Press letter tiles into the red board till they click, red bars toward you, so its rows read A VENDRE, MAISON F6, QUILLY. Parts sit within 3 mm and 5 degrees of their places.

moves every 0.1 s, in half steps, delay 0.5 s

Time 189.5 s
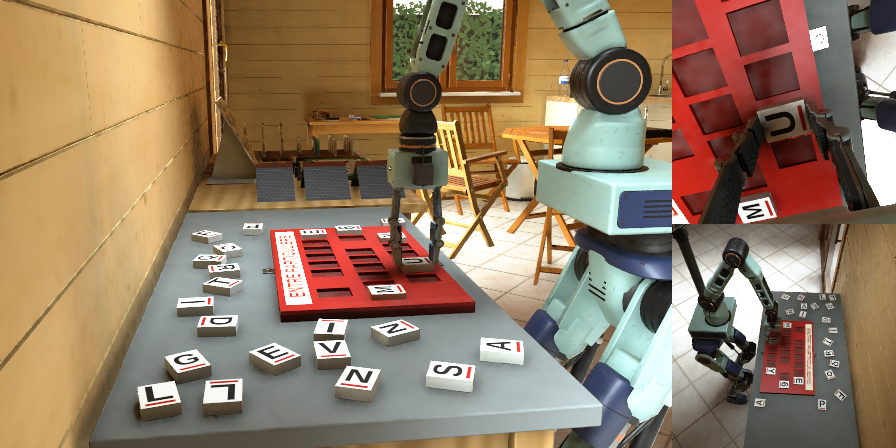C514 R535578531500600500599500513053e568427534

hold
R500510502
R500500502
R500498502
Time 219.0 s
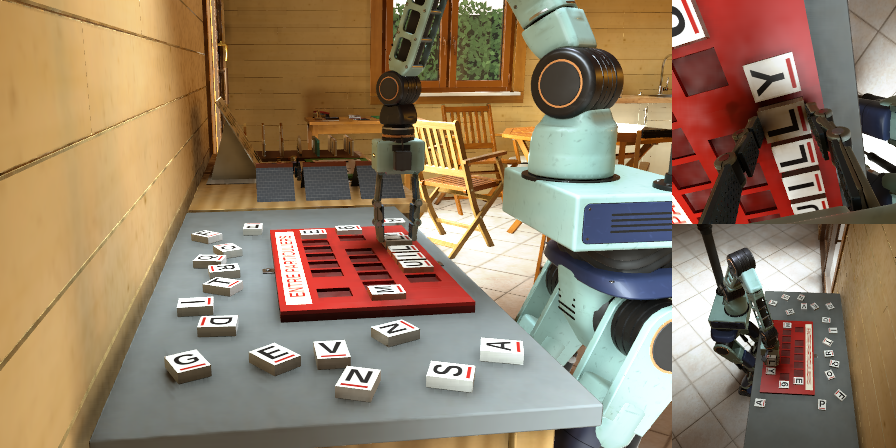C514 R531578571500600500599500513053e559429547

R500520500
R500510500
R500500500
R500498500
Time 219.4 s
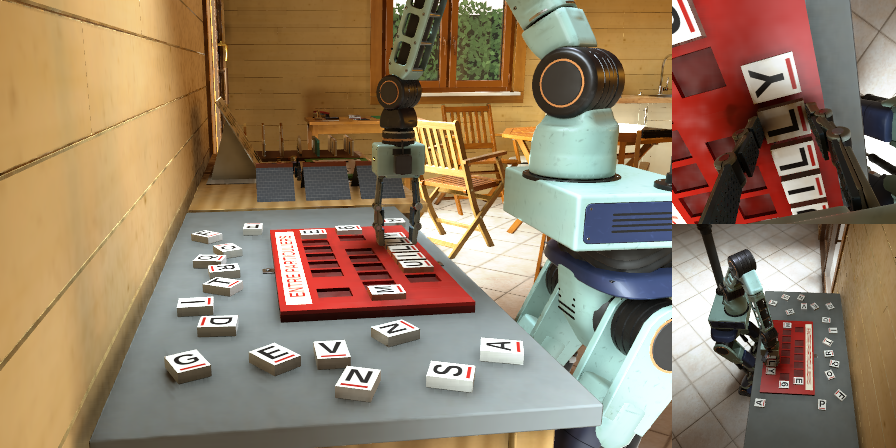C514 R531579571500600500599500513053e559429547

hold
hold
R500498500500500500513
hold
hold
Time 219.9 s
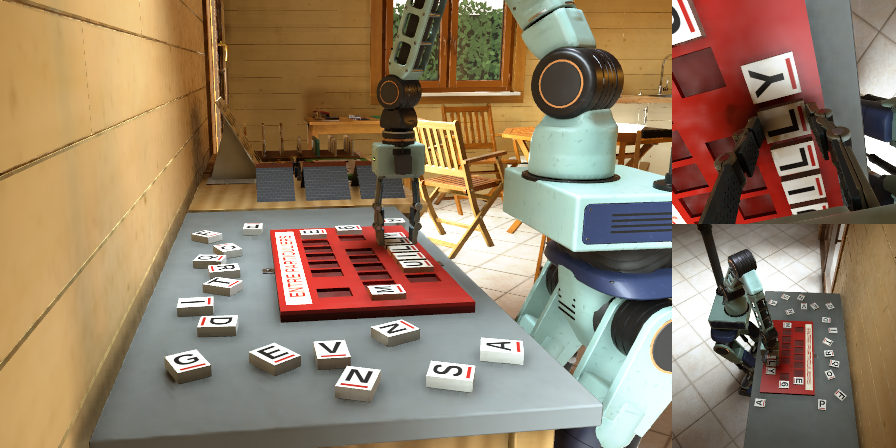C514 R531579571500600500599500513053e559429547

hold
R500494502
R500482502
R500464500
R500450498
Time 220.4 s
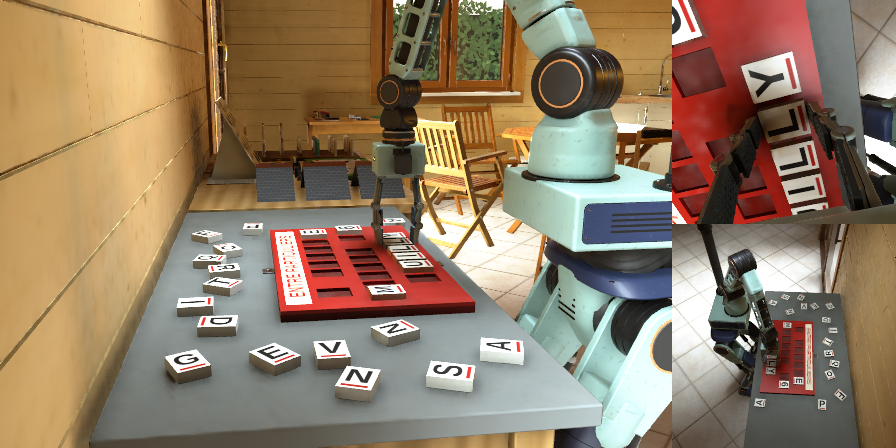C514 R531579571499600500599501513066e559429546

R500448498
R500462500
R498478500
R498492500
